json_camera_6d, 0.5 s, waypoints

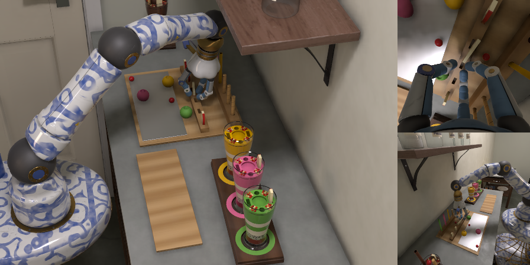R -4 -115 1870, -17 66 73, 98 4 20, 15, tips 0 -23 147, 10 6 146, -10 6 147. Base. Camera 2053, 0 -74 -67
{"arm": {"position": [-0.004, -0.115, 1.870], "rotation": [-0.106, -0.750, 0.653, 0.979, 0.036, 0.200], "gripper": 0.015, "thumb": [0.000, -0.023, 0.147], "index": [0.010, 0.006, 0.146], "middle": [-0.010, 0.006, 0.147]}, "base": [0.000, 0.000, 0.000]}

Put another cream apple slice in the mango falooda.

{"arm": {"position": [-0.007, -0.118, 1.887], "rotation": [-0.047, -0.978, 0.203, 0.998, -0.038, 0.052], "gripper": 0.014, "thumb": [0.000, -0.023, 0.147], "index": [0.010, 0.006, 0.146], "middle": [-0.010, 0.005, 0.147]}, "base": [0.000, 0.000, 0.000]}
